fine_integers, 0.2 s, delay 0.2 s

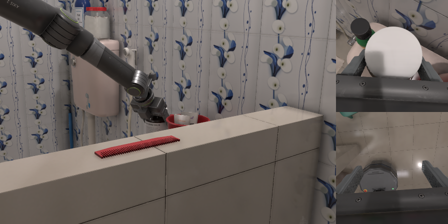R 641 -234 1019, 0 0 -100, 0 -100 0, 110. L -80 889 860, -28 58 -77, 90 43 0, 85. Camera 1009 157 1244, -79 56 -26, 58 82 1
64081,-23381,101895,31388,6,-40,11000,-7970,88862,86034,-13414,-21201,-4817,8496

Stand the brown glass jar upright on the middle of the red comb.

64054,-23346,101919,31400,11,-17,11000,-7185,85154,87357,-13354,-21189,-4894,7211
